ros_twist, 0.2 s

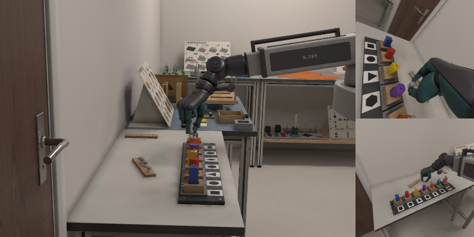R 628 73 135, 7 5 -100, 71 70 8, 0, tips 15 34 122, 16 62 122, 7 33 70, -8 29 64, -17 31 56. Base. Camera 626 1568 504, 3 -98 -22, -100 -3 2

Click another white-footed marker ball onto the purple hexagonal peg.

twist: {linear: {x: -0.050, y: 0.015, z: -0.023}, angular: {x: 0.03, y: -0.01, z: 0.03}}
gripper: {position: 0.000}
thumb: {thumb_x: 0.000, thumb_y: 0.000, thumb_z: 0.000}
index: {index_x: 0.000, index_y: 0.000, index_z: 0.000}
middle: {middle_x: 0.000, middle_y: 0.000, middle_z: 0.000}
ring: {ring_x: 0.000, ring_y: 0.000, ring_z: 0.000}
little: {little_x: 0.000, little_y: 0.000, little_z: 0.000}
cmd_vel: {linear: {x: 0.000, y: 0.000}, angular: {z: 0.00}}
